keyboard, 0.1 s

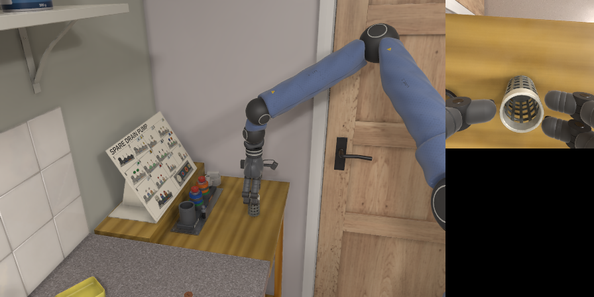R 88 726 1178, -1 100 0, -27 0 -96, 49, tips 0 -36 159, 15 35 161, -15 35 160. Base. Camera 795, -2 40 92, 100 4 0

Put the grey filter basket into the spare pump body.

> x1 thumb 0 2 0 index 0 -2 0 middle 0 -3 0
